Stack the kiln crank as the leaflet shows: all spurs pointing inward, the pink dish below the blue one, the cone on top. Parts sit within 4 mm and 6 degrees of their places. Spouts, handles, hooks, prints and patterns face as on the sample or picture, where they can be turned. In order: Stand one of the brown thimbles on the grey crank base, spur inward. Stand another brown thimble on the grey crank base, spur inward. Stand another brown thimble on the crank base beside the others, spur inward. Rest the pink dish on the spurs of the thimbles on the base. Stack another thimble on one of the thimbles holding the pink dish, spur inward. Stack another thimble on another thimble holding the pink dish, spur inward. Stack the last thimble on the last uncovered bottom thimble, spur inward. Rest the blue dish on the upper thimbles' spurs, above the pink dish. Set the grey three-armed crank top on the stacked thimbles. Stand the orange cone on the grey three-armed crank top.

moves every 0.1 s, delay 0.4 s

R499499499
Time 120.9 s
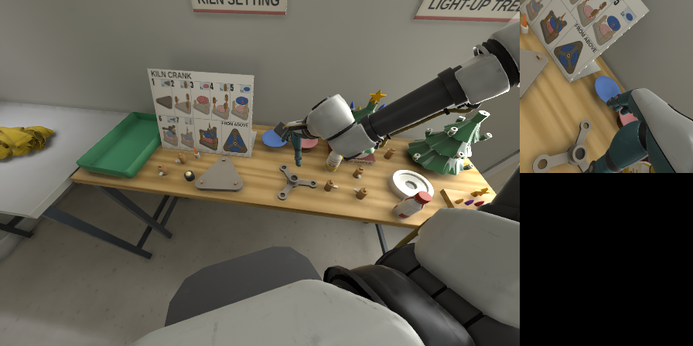C553 R526602351500600500472500596096t515488623i521606624m504606625r487607622l472604602e588501296

hold
Ri501500500r500489501l500498501
Ri502500500m501500500r500458494l502476507
Ri502500500m502500500r502437467l506446496
Rm502500500r503450448l507440468
Rl505463455
Rl501489465
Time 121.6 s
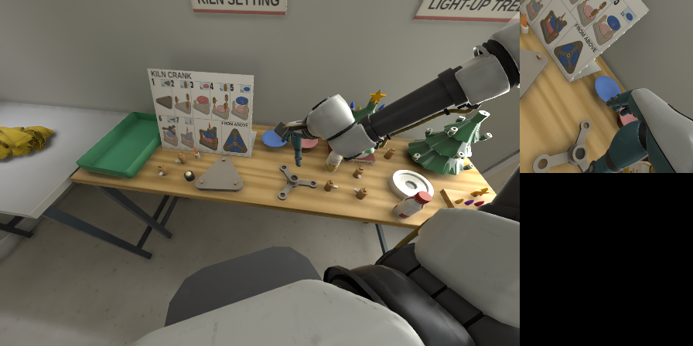C553 R527602351500600500472500596096t515488623i522605624m504606625r487599622l472602603e588501296

Rl500500486
Rr500501495l500501494
R499498500
R500497501501500500500r500500498
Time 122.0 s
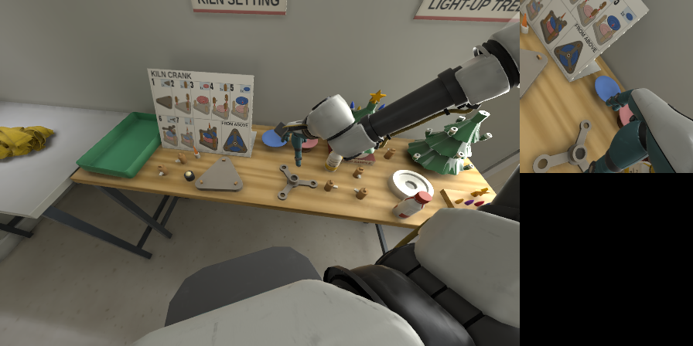C553 R527602351500600500472500596096t515488623i523606624m506606625r490539572l479538570e588501296

R502495503502501500500r500500499
R505493505503502500500
R508490508505503500500
R511488510506503500500
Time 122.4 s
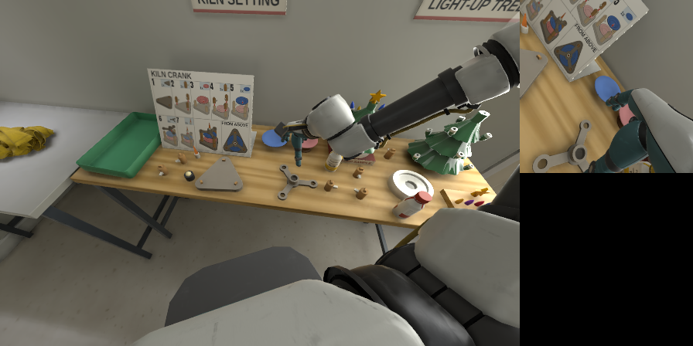C553 R527602351500600500472500596096t515488623i523606624m506606625r490540567l478539560e588501296

R514487511506504500500
R517485513507505500500
R519484513508505499500
R522483513508506499500
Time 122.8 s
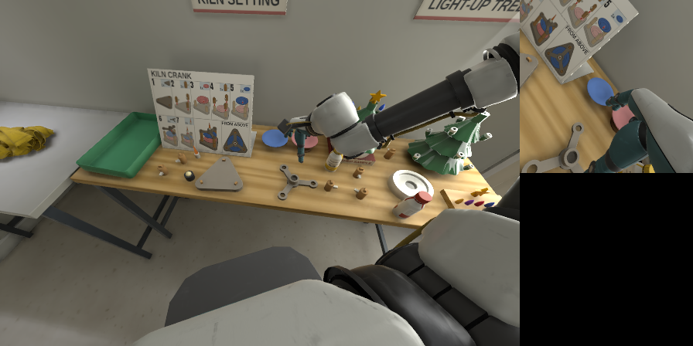C553 R530599354500600505475495597096t515488623i523606624m506606625r490540566l479539560e591503294

R524484512507507499500
R527485512507508499500
R528486510507508499500
R528488508506509499500
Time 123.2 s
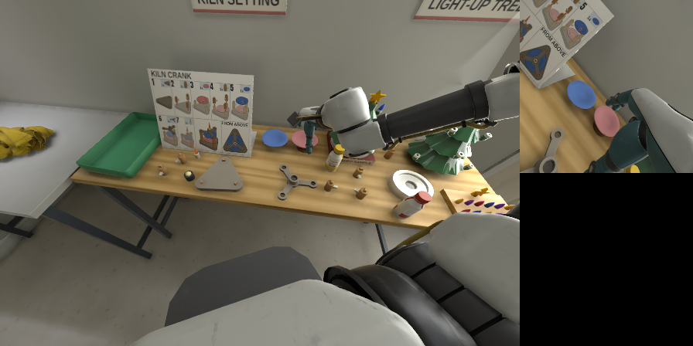C553 R537593360501599515482485597096t515488623i523606624m506606625r490540566l479539560e600509290

R528490506505509499500
R528493504504509499500
R526497502502509499500
R524500500501509500500
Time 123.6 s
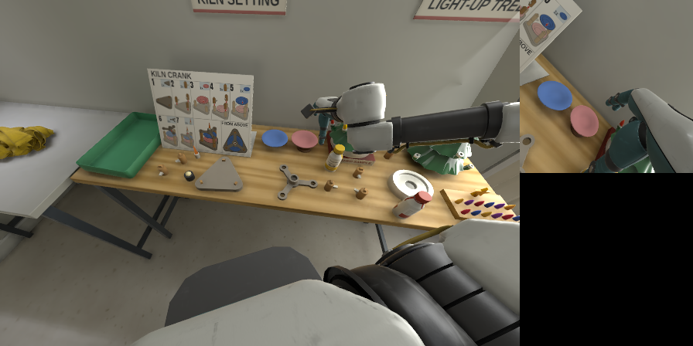C553 R549588365503597524492476597096t515488623i523606624m506606625r490540566l479539560e610521283

R521503499499508500500
R517506497498507500500
R513509496496506500500
R508511494495505501500
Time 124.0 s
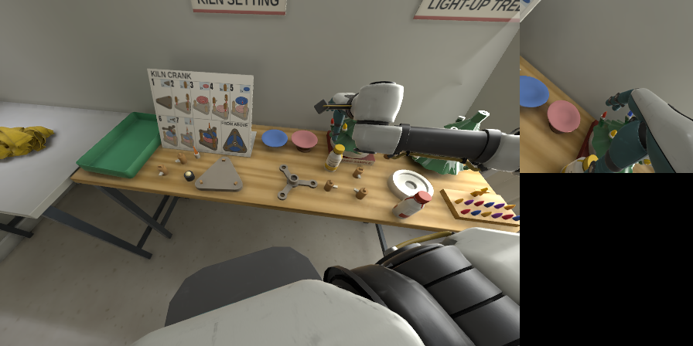C553 R561586367507596528505472596096t515488623i523606624m506606625r490540566l479539560e618539277

R505511494495504501500e488553500
R500512494494503502500e483554502
R496513494493501502500e482546504
R493513494493500502500e481539505
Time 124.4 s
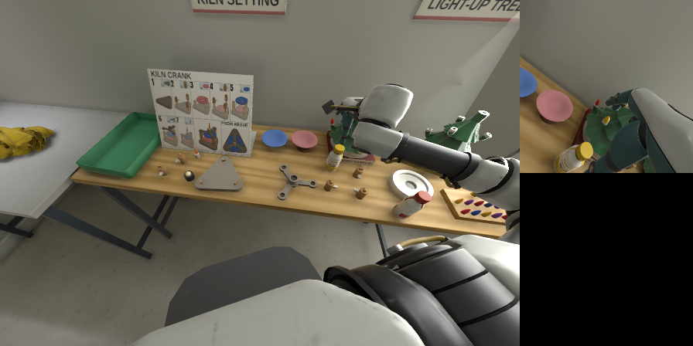C553 R568589365509597523514476596096t515488623i523606624m506606625r490540566l479539560e619559275

R491512494494499502500
R489510494494499502500
R487508495494498502500
R486508496494498502500
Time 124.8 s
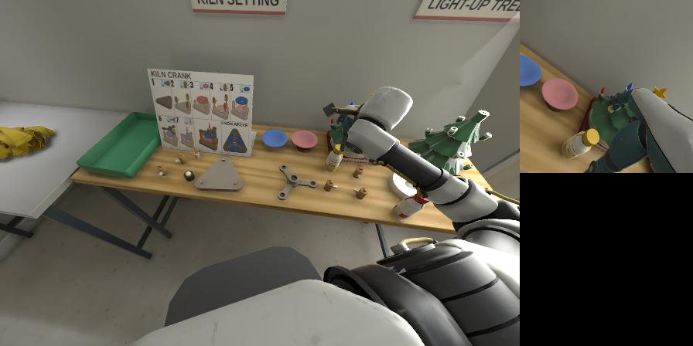C553 R569594362506599515517485597096t515488623i523606624m506606625r490540566l479539560e613579275

R488506496495498502500
R489505496496497502500
R491503496497497501500
R492502497498498501500
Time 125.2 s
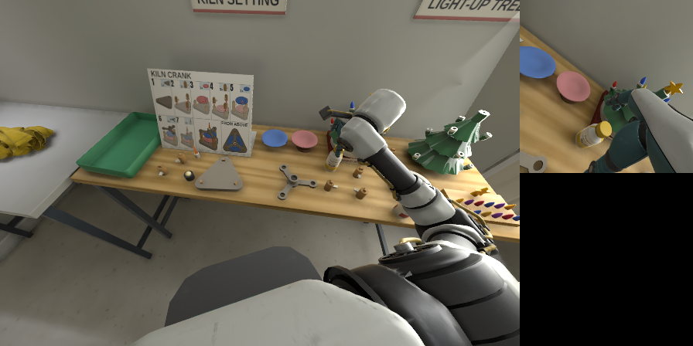C553 R565599359503600506515493599096t515488623i523606624m506606625r490540566l479539560e604593278

R493500499
R496499500499500500500
hold
hold
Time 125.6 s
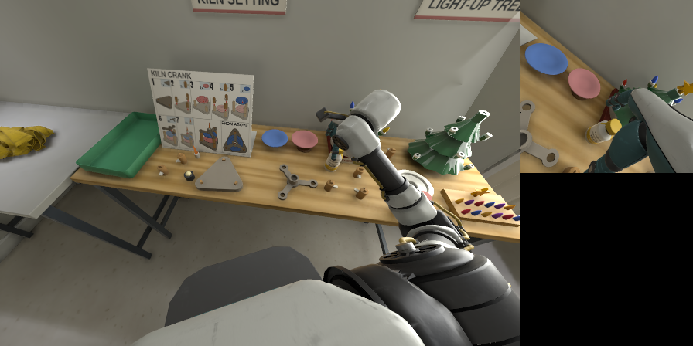C553 R561601357500600501512499599096t515488623i523606624m506606625r490540566l479539560e598599280

hold
hold
R497498500
R496497500
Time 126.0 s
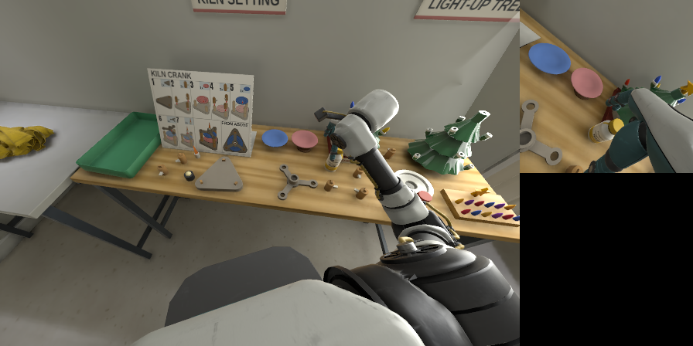C553 R560602357500600500512500599096t515488623i523606624m506606625r490540566l479539560e595602281

R496497500
hold
hold
hold
R502500500500503500500t500509501i500488501m500491500
